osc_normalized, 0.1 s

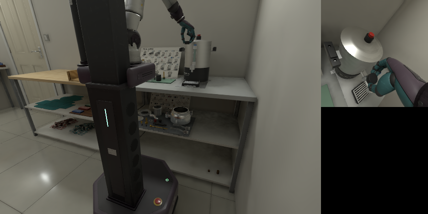R 557 -170 1083, 0 0 -100, 53 -85 0, 27, tips 15 25 124, 24 68 125, 6 68 125, -10 43 56, -22 42 51. Base. Camera -598 -419 1044, 86 35 -37, 37 -93 -2

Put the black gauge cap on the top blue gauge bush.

[0.007, -0.083, 0.009, 0.001, 0.001, -0.011, 0.73, 0.000, 0.000, 0.000, 0.000, 0.000, 0.000, 0.000, 0.000, 0.000, 0.000, 0.000, 0.000, 0.000, 0.000, 0.000, 0.000, 0.000, 0.000]
